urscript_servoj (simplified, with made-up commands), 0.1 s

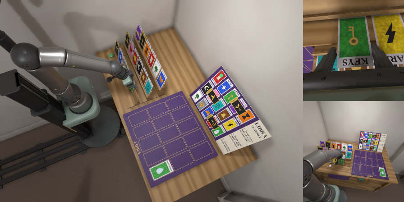R joints -26 -7 -35 138 -1 26 -8, 410 -62 904, 38 -1 -93, 3 100 0, 72. Torso joints 391. Camera 301 -595 1860, 16 35 -92, 91 -41 0
servoj([-0.4461, -0.1247, -0.6165, 2.4026, -0.0252, 0.4591, -0.1323])
rq_move(88)
set_torso([0.391])

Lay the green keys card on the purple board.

servoj([-0.4449, -0.1268, -0.6146, 2.4011, -0.0278, 0.4626, -0.1296])
rq_move(104)
